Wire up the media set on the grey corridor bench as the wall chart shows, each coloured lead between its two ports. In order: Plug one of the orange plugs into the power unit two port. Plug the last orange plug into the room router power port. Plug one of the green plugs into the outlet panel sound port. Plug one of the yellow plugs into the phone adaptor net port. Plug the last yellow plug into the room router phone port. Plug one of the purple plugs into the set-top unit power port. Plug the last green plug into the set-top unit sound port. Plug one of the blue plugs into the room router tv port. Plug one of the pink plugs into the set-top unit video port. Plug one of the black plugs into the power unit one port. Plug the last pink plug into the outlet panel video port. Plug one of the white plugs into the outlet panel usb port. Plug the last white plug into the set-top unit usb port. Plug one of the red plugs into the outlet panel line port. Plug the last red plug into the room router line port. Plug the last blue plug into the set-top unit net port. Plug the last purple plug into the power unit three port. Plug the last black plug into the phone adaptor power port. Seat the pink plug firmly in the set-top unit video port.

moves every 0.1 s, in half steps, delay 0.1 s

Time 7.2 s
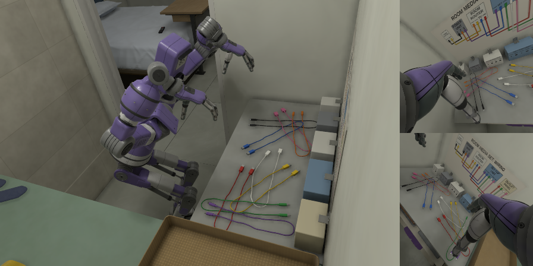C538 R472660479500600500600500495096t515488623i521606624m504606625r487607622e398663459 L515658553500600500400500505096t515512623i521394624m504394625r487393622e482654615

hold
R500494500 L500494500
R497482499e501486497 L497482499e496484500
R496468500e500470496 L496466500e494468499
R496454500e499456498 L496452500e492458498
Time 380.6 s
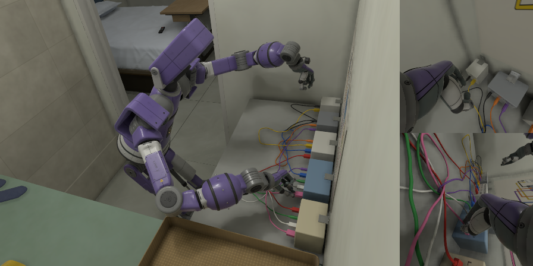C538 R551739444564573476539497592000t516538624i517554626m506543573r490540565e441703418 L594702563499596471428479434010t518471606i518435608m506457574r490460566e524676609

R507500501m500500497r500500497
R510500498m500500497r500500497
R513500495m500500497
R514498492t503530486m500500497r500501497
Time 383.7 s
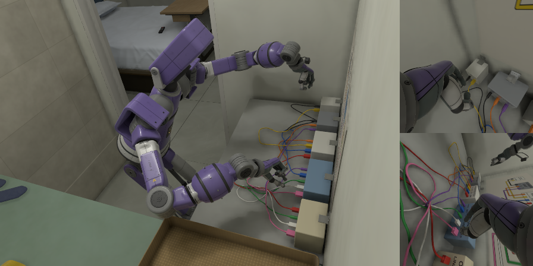C538 R541720445557578474549493587006t515532624i516562625m507544574r490541566e434696413 L594702563499596471428479434010t518471606i518435608m506457574r490460566e524676609

R477416451518522507500
R482422451517520508500
R484424452516520506500
R487434458513516505500
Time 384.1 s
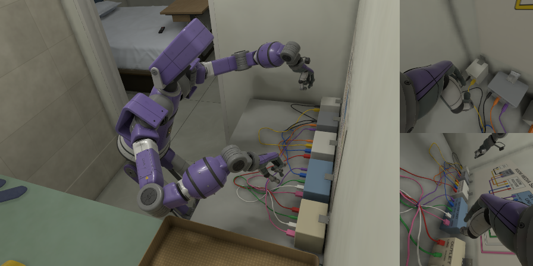C538 R536704435550583476562485577006t515532624i516562625m507544574r490541566e431689409 L594702563499596471428479434010t518471606i518435608m506457574r490460566e524676609

R489450468510512504500
R493470479507508501500
hold
hold
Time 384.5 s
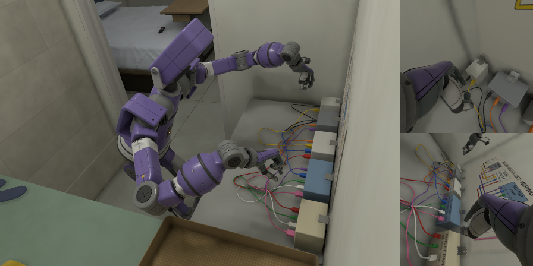C538 R534697430547585478567482572006t515532624i516562625m507544574r490541566e430686408 L594702563499596471428479434010t518471606i518435608m506457574r490460566e524676609

hold
hold
hold
hold
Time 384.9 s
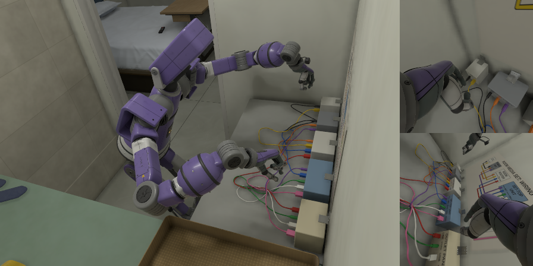C538 R534697431547585478567482572006t515532624i516562625m507544574r490541566e430686408 L594702563499596471428479434010t518471606i518435608m506457574r490460566e524676609

hold
hold
hold
hold
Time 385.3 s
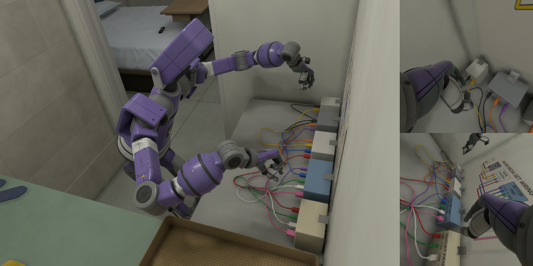C538 R534697431547585477567482572006t515532624i516562625m507544574r490541566e430686408 L594702563499596471428479434010t518471606i518435608m506457574r490460566e524676609

done
